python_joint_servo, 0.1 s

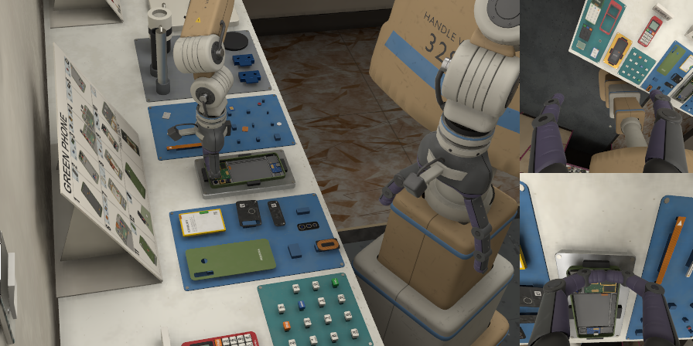R joints 49 65 -90 97 -55 -22 -125, 251 -440 14, -3 -4 -100, -49 -87 5, 0, tips 0 -7 128, 0 5 130. L joints 129 11 -107 90 -82 38 -104, 385 137 417, 0 0 -100, 0 -100 0, 126, tips 0 75 146, 0 -74 147. Torso joints 597. Base. Camera 1002 404 1096, -53 -49 -69, -72 69 6
right.servo_j([0.847, 1.129, -1.575, 1.690, -0.964, -0.392, -2.176])
right.gripper.move(0.000)
right.move_thumb(0.000, -0.007, 0.128)
right.move_index(0.000, 0.005, 0.130)
left.servo_j([2.252, 0.187, -1.868, 1.566, -1.425, 0.661, -1.815])
left.gripper.move(0.126)
left.move_thumb(0.000, 0.075, 0.146)
left.move_index(0.000, -0.074, 0.147)
torso.move(0.597)
base.move(0.000, 0.000, 0.000)

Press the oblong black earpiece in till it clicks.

right.servo_j([0.832, 1.113, -1.582, 1.660, -0.940, -0.391, -2.192])
right.move_thumb(0.000, -0.004, 0.128)
right.move_index(0.000, -0.001, 0.128)
left.servo_j([2.252, 0.181, -1.871, 1.558, -1.425, 0.663, -1.819])
